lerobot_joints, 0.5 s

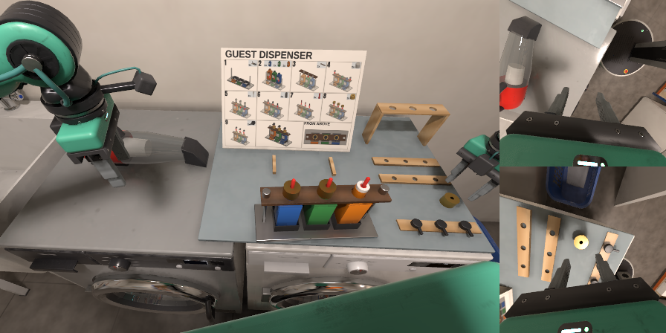R joints 117 106 -116 114 84 -94 -92, 356 -599 99, -1 1 -100, -98 -20 1, 50. L joints 103 45 -84 124 -74 97 -8, 443 158 252, 0 0 -100, -100 -3 0, 54. Torso joints 632. Base. Camera 130 -17 570, 64 -13 -76, -20 -98 0
{"right_j1.pos": 116.6, "right_j2.pos": 106.5, "right_j3.pos": -115.5, "right_j4.pos": 114.2, "right_j5.pos": 83.9, "right_j6.pos": -93.5, "right_j7.pos": -92.4, "right_grip.pos": 45, "left_j1.pos": 102.8, "left_j2.pos": 44.7, "left_j3.pos": -84.3, "left_j4.pos": 123.8, "left_j5.pos": -74.3, "left_j6.pos": 97.1, "left_j7.pos": -7.9, "left_grip.pos": 49, "t1.pos": 632.2, "forward.pos": 0.0, "left.pos": 0.0, "turn_left.pos": 0.0}

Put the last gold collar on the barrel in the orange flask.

{"right_j1.pos": 113.9, "right_j2.pos": 106.7, "right_j3.pos": -117.9, "right_j4.pos": 110.7, "right_j5.pos": 81.8, "right_j6.pos": -87.9, "right_j7.pos": -104.0, "right_grip.pos": 45, "left_j1.pos": 102.8, "left_j2.pos": 44.7, "left_j3.pos": -84.3, "left_j4.pos": 123.8, "left_j5.pos": -74.3, "left_j6.pos": 97.1, "left_j7.pos": -7.9, "left_grip.pos": 49, "t1.pos": 632.2, "forward.pos": 0.0, "left.pos": 0.0, "turn_left.pos": 0.0}
